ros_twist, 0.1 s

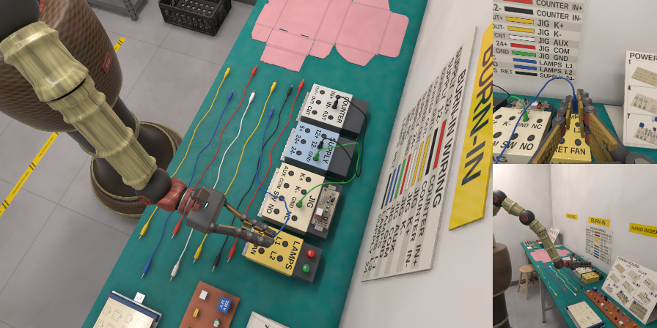R 707 -455 160, 94 -27 -20, -25 -96 15, 10. Base. Camera 711 -587 895, -8 38 -92, 99 11 -5

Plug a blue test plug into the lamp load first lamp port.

twist: {linear: {x: 0.065, y: 0.026, z: -0.131}, angular: {x: 0.25, y: -0.45, z: 0.00}}
gripper: {position: 0.000}
cmd_vel: {linear: {x: 0.000, y: 0.000}, angular: {z: 0.00}}
